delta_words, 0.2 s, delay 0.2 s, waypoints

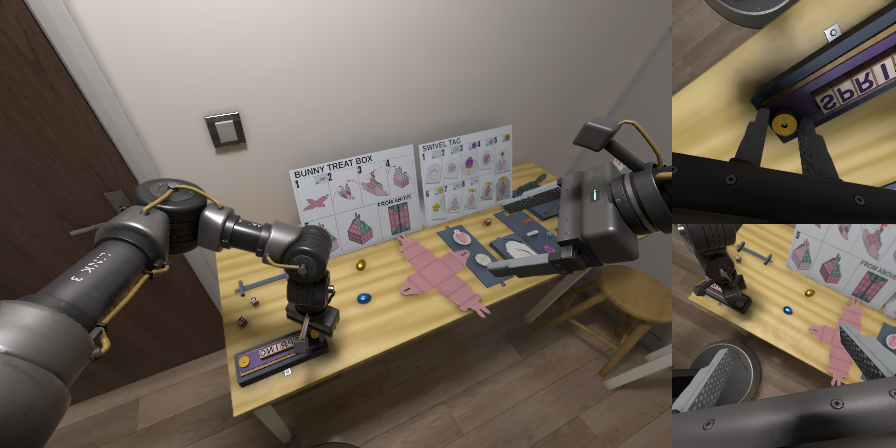R 240 277 259, -47 79 40, 48 -15 86, 110. L -51 660 286, 0 100 0, -92 0 40, 31. Base. Camera 723, 0 70 71, 100 0 0

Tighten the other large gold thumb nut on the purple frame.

R up 1 L down 1 ccw 1 close 19 B500500500
